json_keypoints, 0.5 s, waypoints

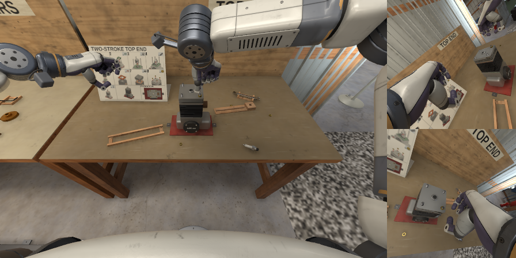R 551 -26 276, 0 0 -100, 94 -34 0, 11, tips 18 29 107, 18 65 108, 6 44 74, -10 41 66, -21 39 59. L 581 280 292, 35 -36 -87, -61 62 -50, 20, tips 17 -22 106, 17 -71 108, 6 -43 74, -10 -40 66, -21 -39 59. Base. Head 0 50. Camera 126 1 566, 64 0 -77, 0 -100 0
{"right": {"points": [550.2, -25.9, 396.4, 536.1, -20.8, 276.3, 565.1, -31.3, 276.4], "thumb": [17.5, 28.6, 106.5], "index": [17.7, 65.3, 108.2], "middle": [6.0, 43.7, 74.5], "ring": [-9.6, 40.5, 65.6], "little": [-21.4, 38.9, 59.2]}, "left": {"points": [538.5, 322.7, 396.1, 568.6, 292.1, 282.3, 592.8, 267.6, 302.2], "thumb": [16.7, -22.4, 106.3], "index": [16.7, -71.3, 107.7], "middle": [6.3, -43.1, 73.8], "ring": [-9.9, -39.8, 66.3], "little": [-21.0, -39.4, 59.3]}, "base": [0.0, 0.0, 0.000], "head": [-0.001, 0.879]}

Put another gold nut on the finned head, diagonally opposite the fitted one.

{"right": {"points": [550.8, -26.1, 396.3, 536.3, -21.5, 276.2, 565.8, -32.5, 276.4], "thumb": [17.2, 28.5, 106.8], "index": [17.7, 65.0, 108.2], "middle": [6.0, 43.8, 74.7], "ring": [-9.6, 40.6, 65.5], "little": [-20.6, 39.5, 59.4]}, "left": {"points": [538.6, 322.1, 396.1, 568.6, 291.7, 282.2, 593.1, 266.9, 302.4], "thumb": [17.2, -21.7, 106.6], "index": [16.1, -72.1, 107.5], "middle": [6.3, -43.2, 73.9], "ring": [-9.9, -39.8, 66.2], "little": [-20.8, -39.4, 58.8]}, "base": [0.0, 0.0, -0.186], "head": [-0.002, 0.879]}
